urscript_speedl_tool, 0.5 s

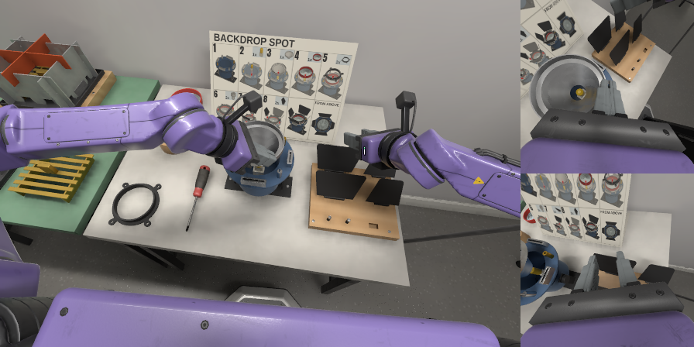R 229 452 372, -18 64 74, 97 1 23, 34. L 16 437 301, 64 74 21, 31 0 -95, 2. Base. Head 4 59. Camera 1415, 0 86 52, 100 0 0

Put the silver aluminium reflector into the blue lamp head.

speedl(in_tool([0.000, 0.000, 0.000, 0.00, 0.00, 0.00]), a=5) # right
rq_move(162) # right
speedl(in_tool([-0.021, -0.001, 0.031, 0.01, 0.01, 0.01]), a=5) # left
rq_move(255) # left
set_base([0.000, 0.000, 0.000])
set_head([0.00, 0.00])
